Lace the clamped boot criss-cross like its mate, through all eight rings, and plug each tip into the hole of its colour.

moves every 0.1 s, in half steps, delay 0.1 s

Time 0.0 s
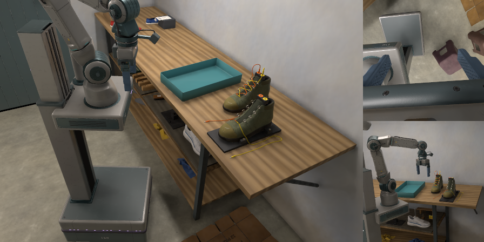C539 R461617452499600500500500400110e387548497

hold
B500500497
B499500491
B499500480
B498500469
B498500459
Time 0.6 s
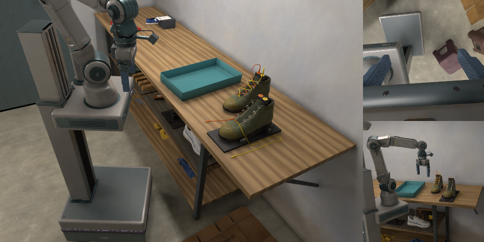C539 R460617450499600500498500400110e386548497

R500500498 B497500451
R498500499 B496500443
B495500436
B495500429
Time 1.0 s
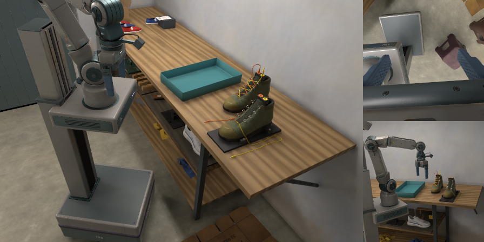C539 R447617442499600500482500402110e381548500

B495500424
B495500419
B495500416
B494501413
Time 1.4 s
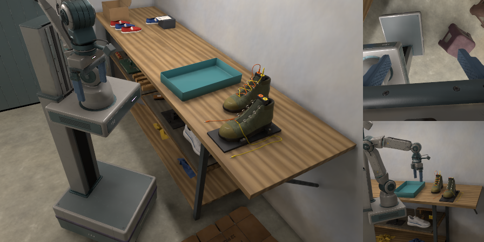C539 R431617434499600500464500407110e378548503

B494501412
B494501413
B495501415
B495501418
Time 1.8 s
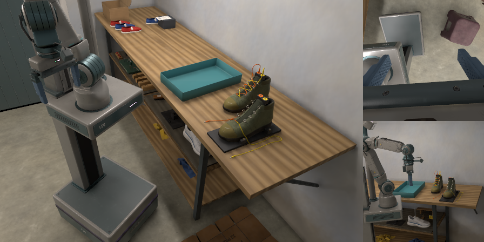C539 R408617429499600500442500418110e374548509

B495500422
B495500427
B495500433
B496500440
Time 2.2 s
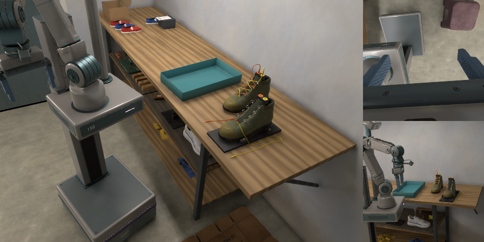C539 R385617430499600500424500435110e371548517

B497500449
B497500457
B498500466
B498500476
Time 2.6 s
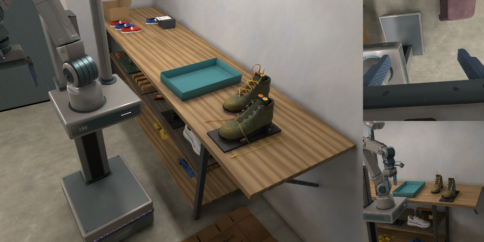C539 R373617433500600500416500445110e371548520

R502500500 B499500487
B501500496
B509500500
B521500501
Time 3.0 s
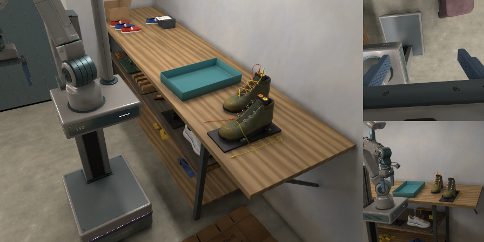C539 R369617434500600500414500450110e371548521

B535500500
B546500500
B555500500
B562500500
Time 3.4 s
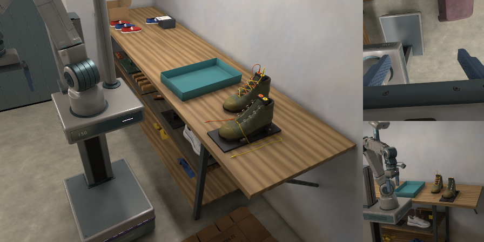C539 R375617423500600500414500450110e377548511

B566500500
R501500498 B568500500
B567500500
B564500500
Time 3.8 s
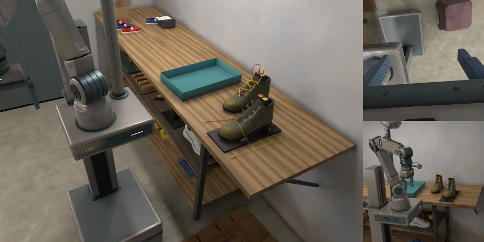C539 R389617400499600500414500449110e390548488

B557500500
B548500500
B538500499
B526500499
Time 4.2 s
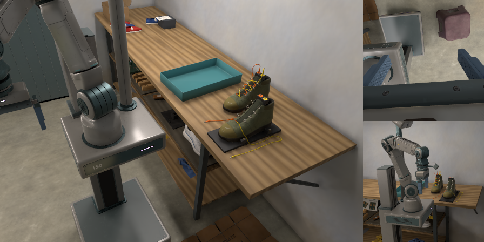C539 R402617379499600501414500449110e403548467

B513500500
B503500505
B499500516
B499500532
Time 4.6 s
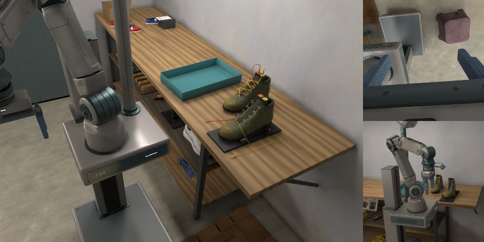C539 R405617373499600501414500449110e406548461

B500500547
R502500500 B500500559
R502500500 B500500568
B500500575
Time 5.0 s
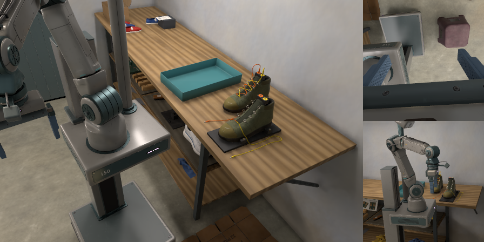C539 R417617372499600500422500438110e406548458

R502500500 B501500578
B500500578
B500500575
B500500569
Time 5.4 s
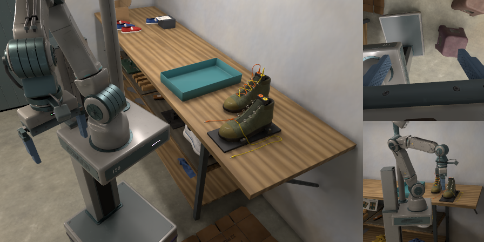C539 R434617371499600500435500424110e407548454

B500500559
B500500547
R498500500 B500500533
B500500518
